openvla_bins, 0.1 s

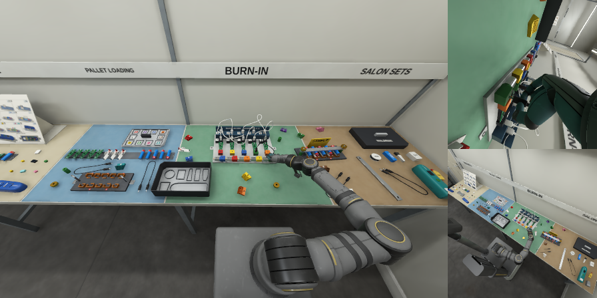R 272 31 841, -2 -31 95, -100 -3 -3, 2, tips 14 28 89, 15 47 91, 6 38 52. Base. Head 0 48. Camera 698, 0 -67 -74

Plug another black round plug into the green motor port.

128 128 128 128 128 128 0 128 129 128 128 127 127 128 128 128 128 128 128 128 128
